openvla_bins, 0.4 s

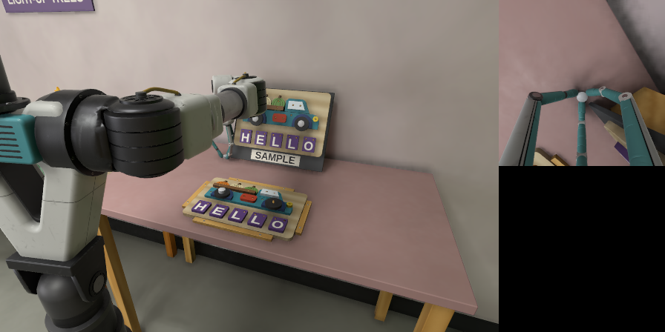R -101 -46 1234, 1 88 47, 100 -2 1, 19, tips 0 -15 199, 14 8 199, -14 8 199. Base. Camera 546, -1 -88 -47

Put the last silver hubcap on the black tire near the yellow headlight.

121 94 100 128 128 128 5 128 128 128 128 128 128 128 128 128 128 128 128
